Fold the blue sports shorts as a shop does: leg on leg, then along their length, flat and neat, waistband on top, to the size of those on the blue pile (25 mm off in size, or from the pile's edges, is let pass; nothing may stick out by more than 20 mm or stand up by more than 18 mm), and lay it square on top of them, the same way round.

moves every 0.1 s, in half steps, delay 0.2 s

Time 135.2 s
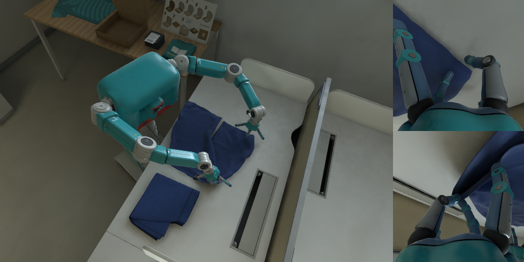C556 R551830389544589489546488588000t500498623i575500622m500505621r417500619e459760397 L608841478500600500549500587034t500524623i595500610m500476623r406500611e573773540

L498506502
L498506500
L500506500
L500506500
L498506500
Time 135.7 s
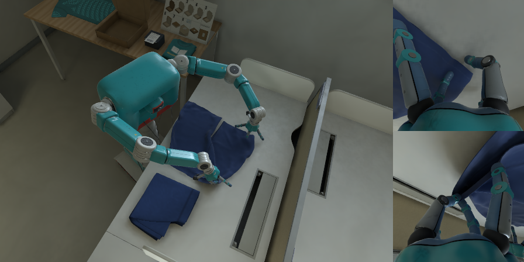C556 R551830389544589489546488588000t500498623i575500622m500505621r417500619e459760397 L608843478500600500549500587033t500524623i595500610m500477623r406500611e573774539

L500496502m500499501
L500496502
Lm500498501
hold
Lm500498501
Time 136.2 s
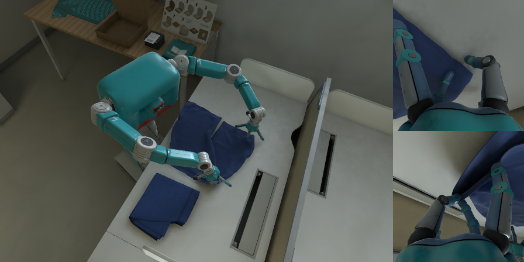C556 R551830389544589489546488588000t500498623i575500622m500505621r417500619e459760397 L608843477500600500549500587033t500524623i595500610m500477623r406500611e573774539

hold
L498498502t500497500m500501501
Lt500496500m500504500
Lt500496500
Lt500496500m500505500
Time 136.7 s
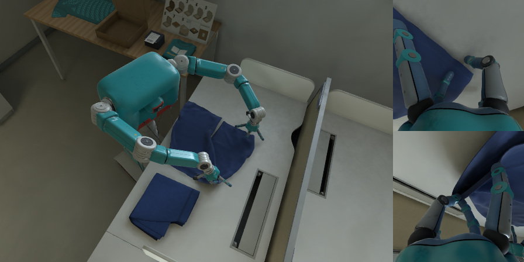C556 R551830389544589489546488588000t500498623i575500622m500505621r417500619e459760397 L608843477500600500549500587031t500522623i595500610m500478623r406500611e573774539

Lt500496500
Lt500496500m500504500
Lt500496500m500504500
Lt500496500m500504500
Lt500496500m500504500
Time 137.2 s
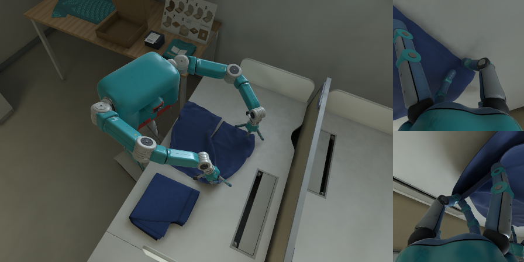C556 R551830389544589489546488588000t500498623i575500622m500505621r417500619e459760397 L608843477500600500549500587017t500515623i595500610m500484623r406500611e573774539

Lt500496500m500504501
Lt500495500
L500500500t500495500m500504500
L500502502t500495500m500505500
Lt500495500
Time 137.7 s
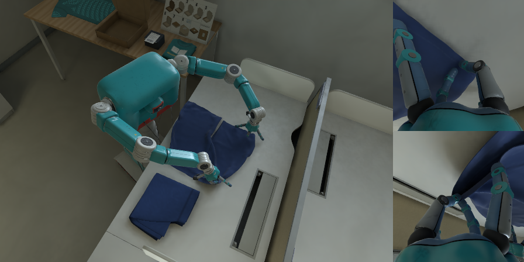C556 R551830389544589489546488588000t500498623i575500622m500505621r417500619e459760397 L608843477500600500549500587005t500508623i595500610m500490623r406500611e573774539

Lt500495500m500504501
L500502502t500495500m500504501
Lt500494499m500505502
Lt500495499m500507501
L500504504500500500500t500492496m500512497
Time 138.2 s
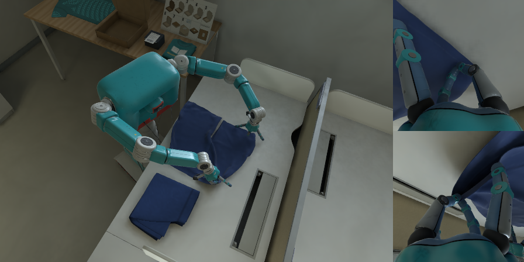C556 R551830389544589489546488588000t500498623i575500622m500505621r417500619e459760397 L608843477500600500549500587000t500504624i595500610m500495624r406500611e573774539

Lt500478485i499500501m500528479r500500499
L500506502t500466472i497500503m500541459r502500502
L500504504t500464466i494500505m500544448r505500504
L500502504i493500505m500544449r505500504
Lt500465468i494500505r505500503
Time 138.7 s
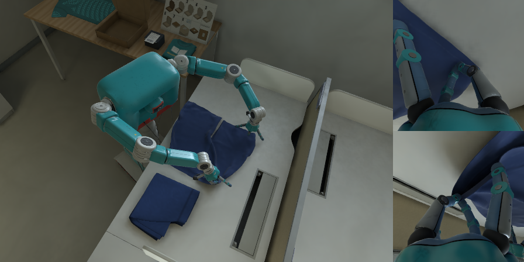C556 R551830389544589489546488588000t500498623i575500622m500505621r417500619e459760397 L608843477500600500549500587000t500504625i593500611m500497626r408500613e573774539

Li495500503m500545449r504500503
Lt500467469i495500503r503500502
Li495500503r504500503
L498502502i495500503r502500501
Li495500503
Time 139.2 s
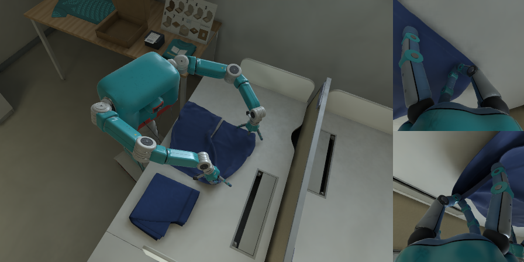C556 R551830389544589489546488588000t500498623i575500622m500505621r417500619e459760397 L608843477500600500549500587000t500502624i584500618m500496626r415500618e573774539

hold
hold
hold
Lr496500497
hold
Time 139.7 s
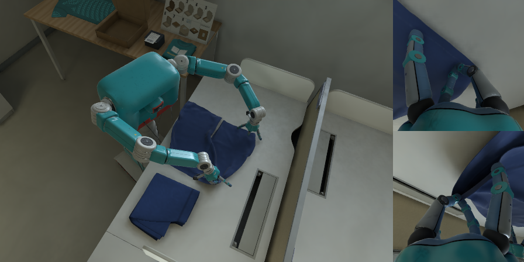C556 R551830389544589489546488588000t500498623i575500622m500505621r417500619e459760397 L608843477500600500549500587000t500502624i579500621m500496626r420500621e573774539

hold
L498494502
L498484502
L500478500
L500476500
Lm500546448
Lt500468470
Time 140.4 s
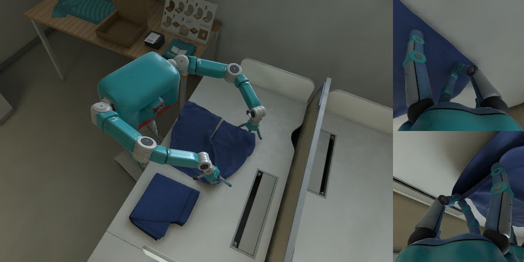C556 R551830389544589489546488588000t500498623i575500622m500505621r417500619e459760397 L608840477500600500549500587000t500501623i579500621m500496626r420500621e574772540

L498496502
hold
Lt500502500i504500497m500501497r491500494
Lt500503499i510500494m500500497r488500492
Li512500492r488500491
Lt500494495i506500496m500511492r493500495
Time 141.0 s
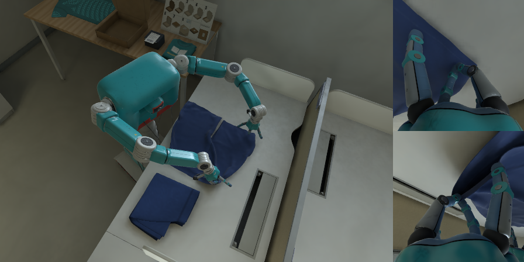C556 R551830389544589489546488588000t500498623i575500622m500505621r417500619e459760397 L608839478500600500549500587000t500503624i580500620m500495626r417500619e574772540

Lt500495497i497500502m500509495r501500501
L500496500500502500500t500498498i496500503m500505497r501500501
L500496500500506500500t500508501i501500499m500494500r499500499
L500494500500512500500t500521501i508500494m500480500r494500495
L502492498498518498500t500524500m500475500
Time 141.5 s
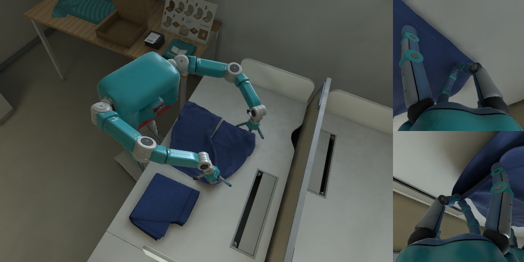C556 R551830389544589489546488588000t500498623i575500622m500505621r417500619e459760397 L608839477500600500551500586000t500506622i586500617m500494623r411500615e574772540

L502490498498524498500t500518499i508500494r493500494
L504488498500526500500t500509500
L504488498500528500500t500503500
L502490496500530500500r497500497
L502490498500530500500i502500498m500500499
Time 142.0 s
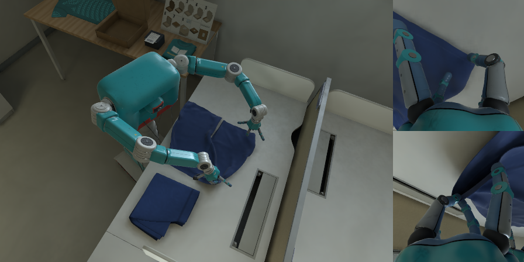C556 R551830389544589489546488588000t500498623i575500622m500505621r417500619e459760397 L609837476500600499569500573047t500530623i595500610m500470623r406500611e574771539

L502490498500528500500t500499500m500501500
L504490498500528500500m500501500r498500498
L504492496500530500500
L502494496500530498500
L502494496500528498500r498500498
